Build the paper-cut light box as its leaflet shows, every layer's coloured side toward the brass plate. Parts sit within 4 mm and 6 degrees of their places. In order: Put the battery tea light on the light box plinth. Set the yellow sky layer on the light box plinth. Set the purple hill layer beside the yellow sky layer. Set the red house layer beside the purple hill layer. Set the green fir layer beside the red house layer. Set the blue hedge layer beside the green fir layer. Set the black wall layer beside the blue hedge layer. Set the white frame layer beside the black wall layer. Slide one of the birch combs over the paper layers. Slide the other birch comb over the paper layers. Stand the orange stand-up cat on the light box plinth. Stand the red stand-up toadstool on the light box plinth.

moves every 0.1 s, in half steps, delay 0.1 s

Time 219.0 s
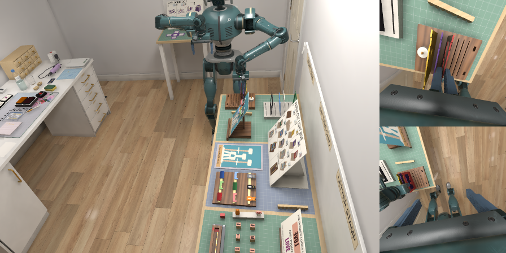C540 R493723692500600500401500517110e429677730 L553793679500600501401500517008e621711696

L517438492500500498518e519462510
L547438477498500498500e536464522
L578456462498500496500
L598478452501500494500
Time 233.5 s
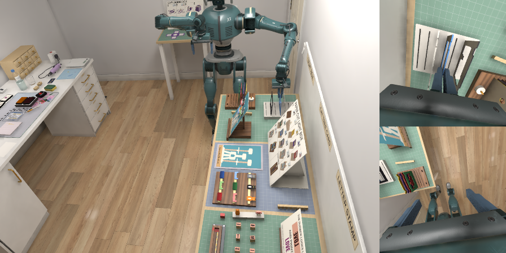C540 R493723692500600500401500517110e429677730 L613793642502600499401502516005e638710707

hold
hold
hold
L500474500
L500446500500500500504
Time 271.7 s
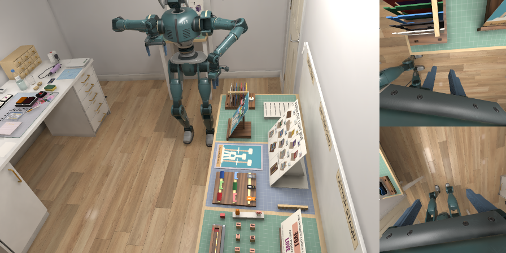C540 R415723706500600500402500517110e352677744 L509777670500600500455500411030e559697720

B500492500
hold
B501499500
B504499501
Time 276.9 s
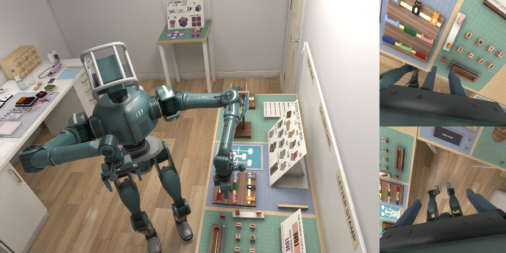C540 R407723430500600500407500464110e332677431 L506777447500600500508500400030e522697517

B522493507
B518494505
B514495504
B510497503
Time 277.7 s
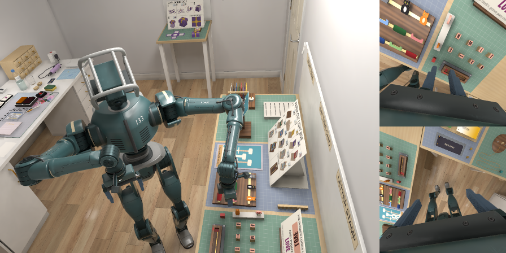C540 R410723418500600500408500462110e336677416 L509777438500600500510500400030e523697507

B513519500
B513519500
B509513500
hold
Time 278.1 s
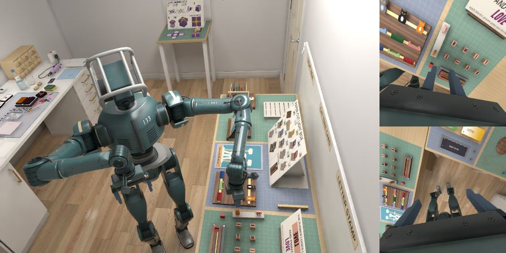C540 R420723416500600500408500462110e344677415 L518778436500600500510500401030e531697505

hold
hold
hold
hold
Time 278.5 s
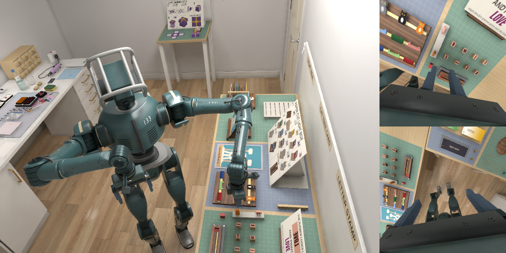C540 R419723416500600500408500462110e345677415 L518777436500600500510500400030e533697505

hold
hold
L529514509500504500500
L560530519500508500500
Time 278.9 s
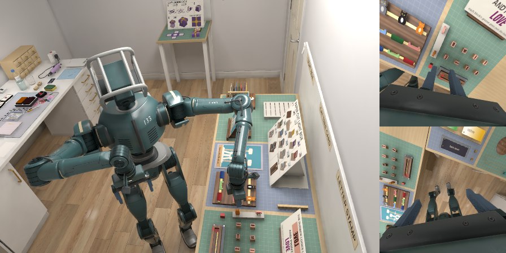C540 R420723416500600500408500462110e345677415 L519777436500600500509500400030e533697505

L582542527500512500500
L590544528500514500500
L594544528500514500500e506520519
L595546530500514500500
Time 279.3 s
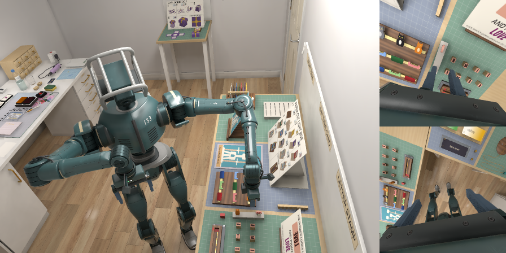C540 R420723417500600500408500462110e345677415 L537786442500600500501500400030e535702510

L595546530500514500500
L593546530500514500500
L594546528500514500500
L588546525500512500500
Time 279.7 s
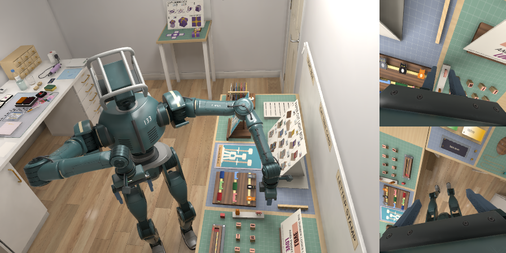C540 R420723417500600500408500462110e345677415 L557796448500600500490500400030e536708512

L564546519500510500500
L539542512e492524479
L517526506498504498500
hold
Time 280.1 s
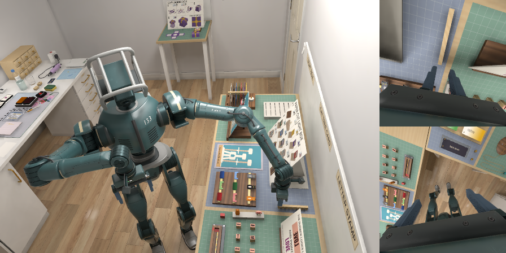C540 R420723416500600500408500462110e345677415 L570805452500600500485500401030e534715508

hold
hold
hold
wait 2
L504518502500498500500
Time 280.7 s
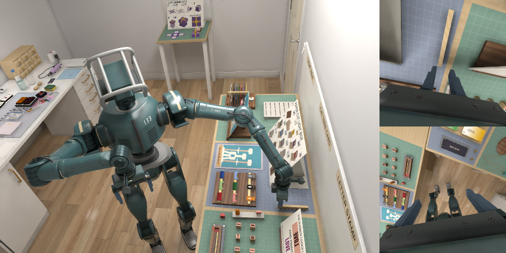C540 R420723416500600500408500462110e345677415 L570806452500600500484500401030e534715508

L505536507500496500500
L505544507
L505540507500496500500
L504534504
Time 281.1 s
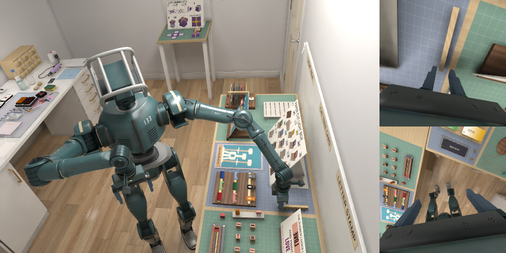C540 R420723416500600500408500462110e345677415 L571813453500600500486500401030e533719506

L502526502
L500516500
hold
hold
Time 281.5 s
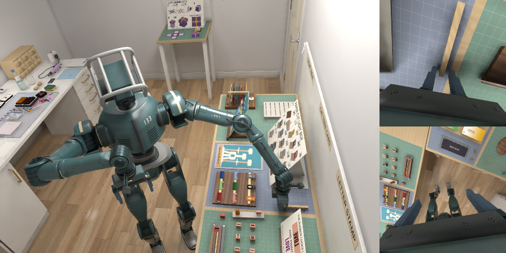C540 R420723416500600500408500462110e345677415 L571817454500600500487500401030e532723504

L500498500500500500493
hold
L500500500
L500500500500500500493
hold
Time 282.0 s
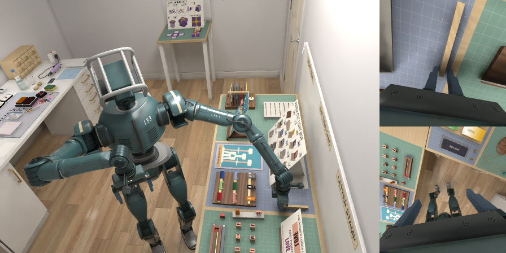C540 R420723416500600500408500462110e345677415 L571817454500600500487500401023e532723504

L500500500500500500494
hold
L500500500500500500496
hold
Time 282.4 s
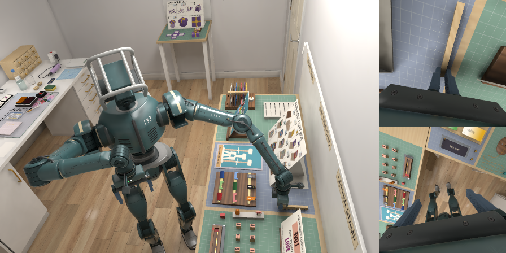C540 R420723416500600500408500462110e345677415 L571817454500600500487500401011e532723504

L500500500500500500496
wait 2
L500478500
L498452500
L489430505500504500500e516446536
L477420512500508500500e519440546
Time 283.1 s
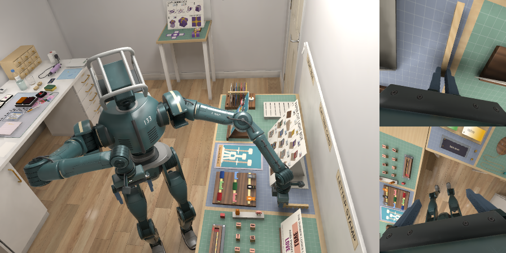C540 R420723416500600500408500462110e345677415 L571812454500600500487500401011e533720507

L458416518500514500500
L443416522502518502500
L437416525502520502500e508474577
L437416525500520500500e502482577
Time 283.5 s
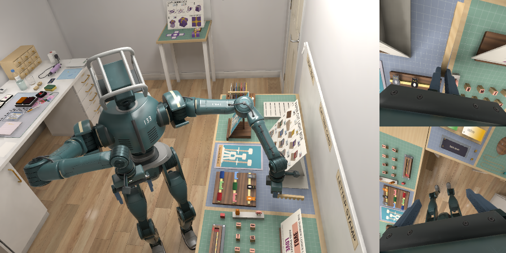C540 R420723416500600500408500462110e345677415 L563795457500600500477500403011e537708520

L437416525500520500500
L435416525502520502500
L435418525502520502500
L437418525502520500500
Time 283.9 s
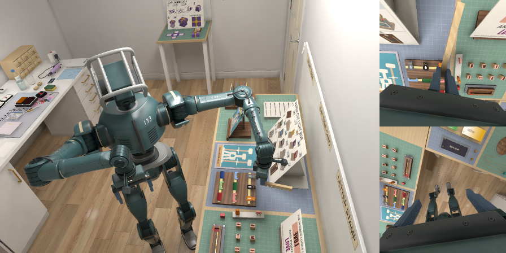C540 R420723416500600500408500462110e345677415 L549777463500600500463500407011e537705535

L437418525502520500500
L435418525502520502500
L435418525500520502500
L439422524500518500500
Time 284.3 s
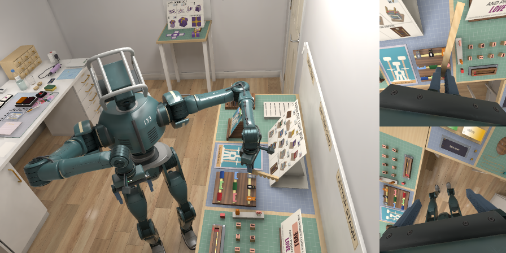C540 R420723416500600500408500462110e345677415 L535759468500600500450500413011e536704543

L450434521502516500500
L462450516502512502500
L479474508502506502500
hold
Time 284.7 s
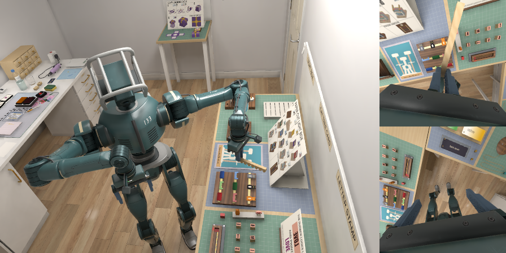C540 R420723416500600500408500462110e345677415 L524745473501600500440500420011e535703546

hold
hold
hold
B499501505
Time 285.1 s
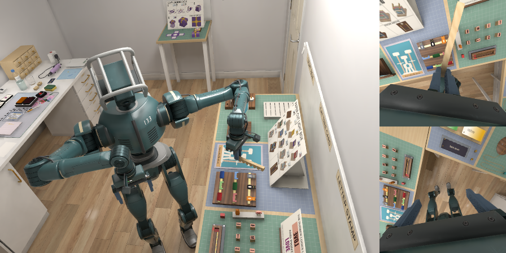C540 R420723416500600500408500462110e345677415 L523744473500600500440500420011e535703546

B497503514
B494506524
B491509533
B489512542
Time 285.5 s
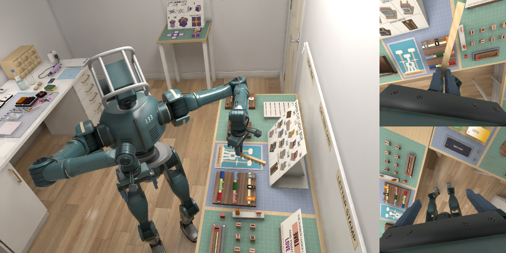C540 R426723419500600501410500457110e350677414 L526744481500600500444500417011e535703552

B488513551
B486515559
B484516565
B482518571
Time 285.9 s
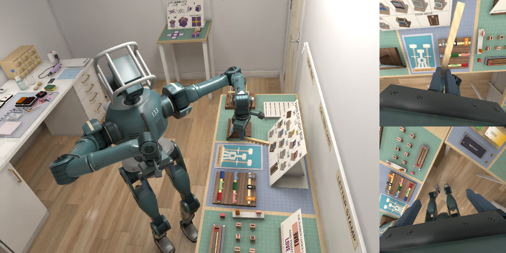C540 R444723432500600501418500443110e369677415 L534744509500600500458500409011e531703578

B481519576
B480519578
B479520580
L498498500 B479520582
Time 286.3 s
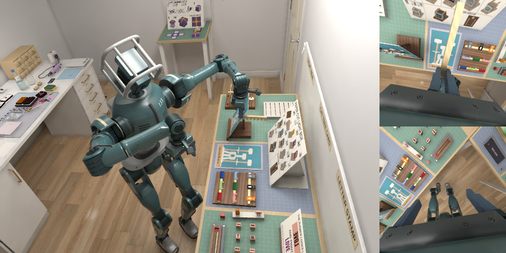C540 R467723455500600500433500426110e396677421 L536745550500600500479500402011e519703616

B479520582
B480520580
B481519577
B482518573
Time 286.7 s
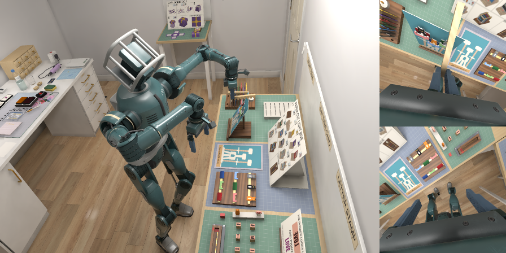C540 R484723484500600500453500412110e424677434 L529744593500600500504500400011e495703653

B483517568
B484516562
B486514555
B489512547
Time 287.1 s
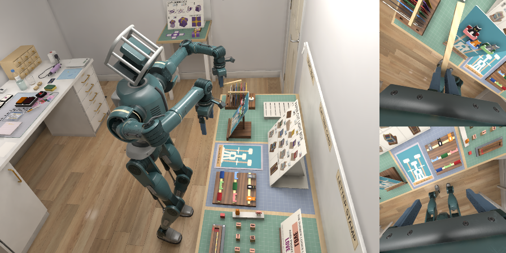C540 R493723511500600500471500404110e445677450 L515744627500600500523500403011e469703680

B491510538
B493507529
B495505519
B498502509
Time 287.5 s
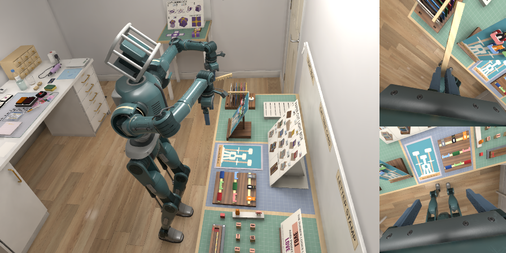C540 R495723525500600500481500402110e455677462 L505744643500600500533500406011e452703692

hold
hold
hold
hold
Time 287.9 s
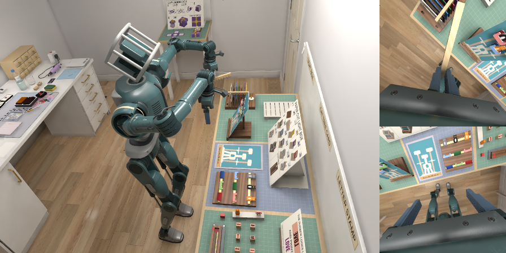C540 R495723526500600500482500402110e456677463 L504744644500600500534500406011e450703693

hold
hold
L516516522500508500500
L531532548500514500500
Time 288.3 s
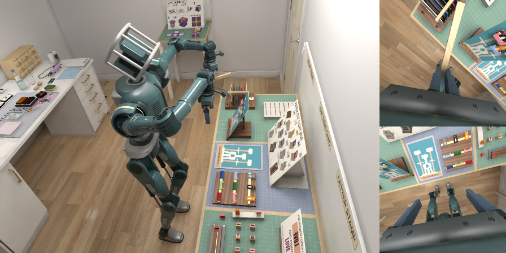C540 R495723526500600500482500402110e456677463 L504744644500600500533500406011e450703693

L543546567500518500500
L549550572500522500500
L550552574500524500500
L552552576500524498500
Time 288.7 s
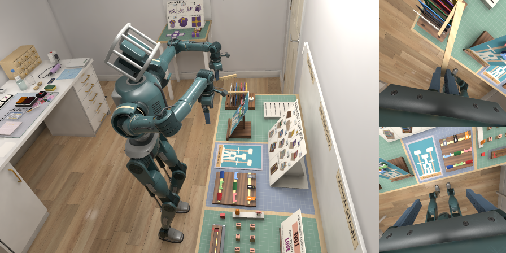C540 R495723526500600500482500402110e456677463 L514754658499600500519500402011e448705694

L552552576500524498500
L550552576500524498500
L550552574500524498500
L552552574502524498500
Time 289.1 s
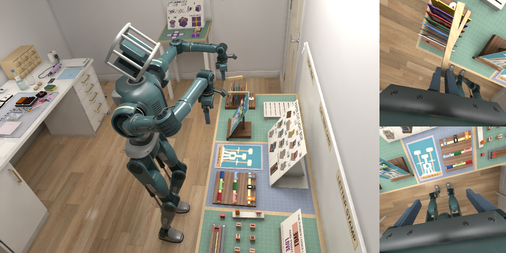C540 R495723526500600500482500402110e456677463 L525766675500600499502499400011e451706693

L552550574502522498500e547492477
L549550568500520498500e547498477
L537548548500516498500e541506478
L519546528500510500500
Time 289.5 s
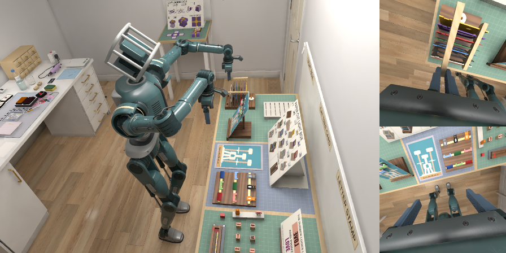C540 R495723526500600500482500402110e456677463 L535777690500600500486500401011e460706689

L509526511
hold
L500500498
hold
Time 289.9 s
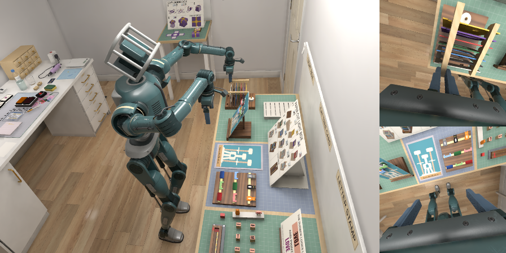C540 R495723526500600500482500402110e456677463 L537781692500600500483500401011e464707686

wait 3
L502510504
L505522509500502500500
L503526508
L500522504
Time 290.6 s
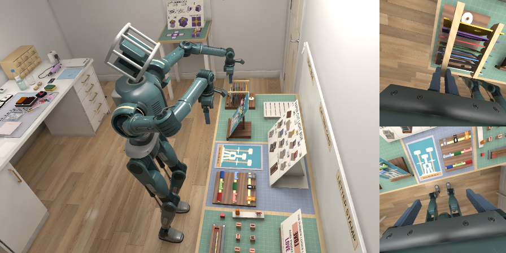C540 R495723526500600500482500402110e456677463 L537784693500600500483500402011e465708686

L500518500
L500516500
L498514500
L496512500
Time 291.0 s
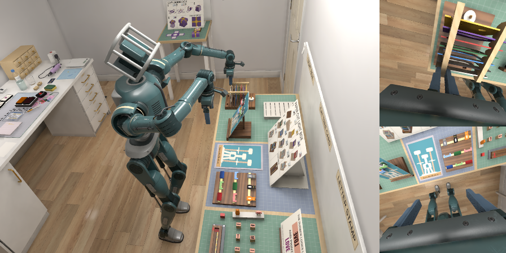C540 R495723526500600500482500402110e456677463 L537788694500600500483500402011e466709685

L498508500
hold
hold
hold
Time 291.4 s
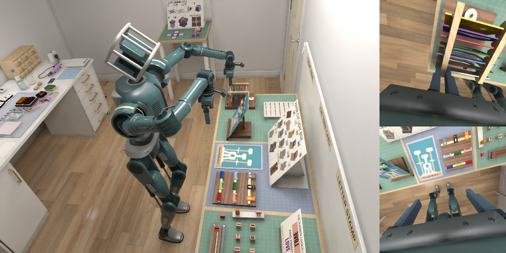C540 R495723526500600500482500402110e456677463 L537790693500600500483500402011e466710685

hold
L500500500500500500513
hold
hold
hold
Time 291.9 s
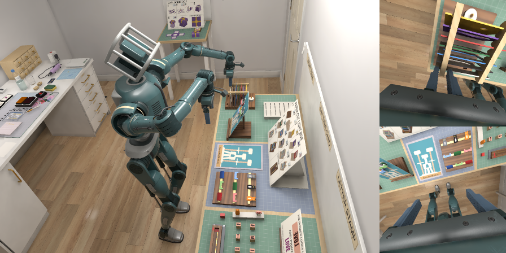C540 R495723526500600500482500402110e456677463 L537790693500600500483500402024e466710685

L498484496
L497458492
L491442471498500496500
L480442442497500490500
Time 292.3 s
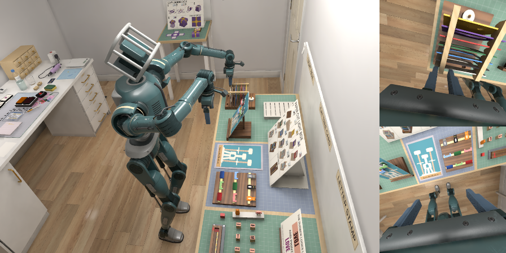C540 R495723526500600500482500402110e456677463 L536786693500600500482500402024e465709686

L472446421498500486500
L471448414498500486500
L471448412497500488500
L471450412497500488500
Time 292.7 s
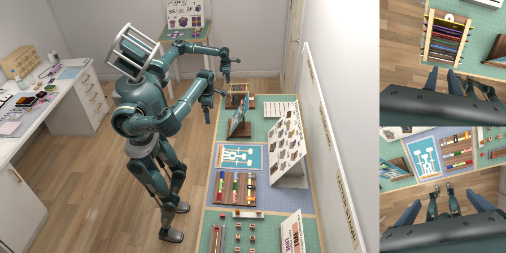C540 R495723526500600500482500402110e456677463 L531774677510600498483500402024e453707692

L471450412497500488500
L471448412495500487500
L471448412496500485500
L471450412498500486500
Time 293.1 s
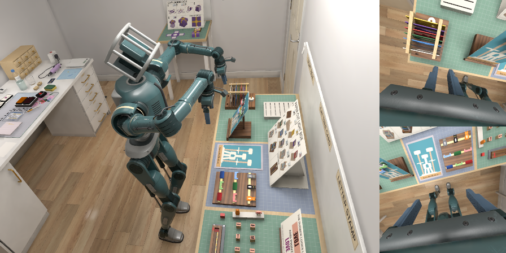C540 R495723526500600500482500402110e456677463 L525762659519598497483500402024e448707694

L471450412497500488500
L471448412495500487500
L473448415497500488500e519480492
L473450415497500488500e527472489
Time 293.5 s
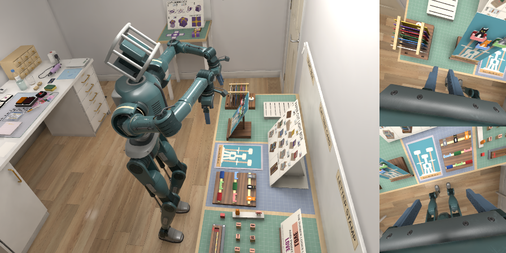C540 R495723526500600500482500402110e456677463 L519751640530595495483500401024e448706694

L476456423497502488500
L480466440497502490500
L488476461499500494500
L494490483
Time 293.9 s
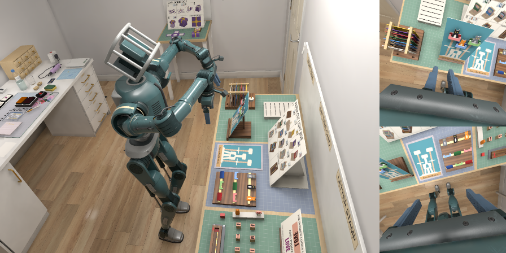C540 R495723526500600500482500402110e456677463 L513742624538592493482500402024e454701691

hold
hold
hold
R500508500e500508500 L500508500e498510500
